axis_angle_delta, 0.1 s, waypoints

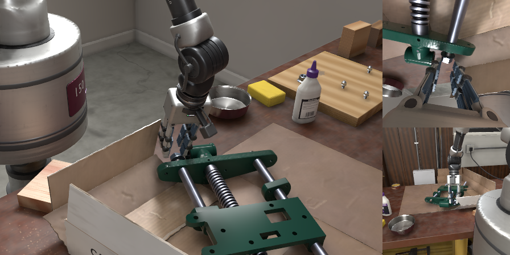R 417 -158 93, -21 26 -94, -92 -39 10, 30. Camera 490 -1063 718, -3 84 -54, 100 7 4

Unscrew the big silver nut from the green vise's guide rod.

position: 0.6 0.3 -1.2
